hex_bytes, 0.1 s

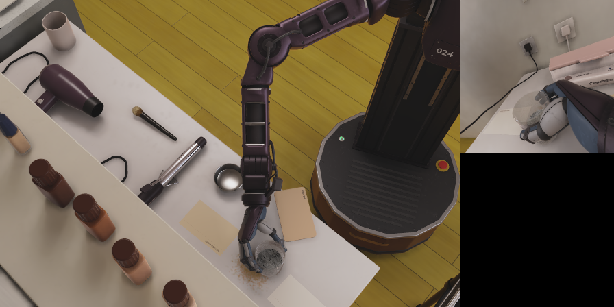R 52 1145 350, 56 45 -69, -78 0 -62, 57, tips 13 5 105, 18 74 106, 3 75 105, -11 74 102, -23 71 92. Camera 1192, -3 88 47, 100 3 0

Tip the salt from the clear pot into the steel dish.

8218017EF80080080078A800800800800800800800800800800800800800800800
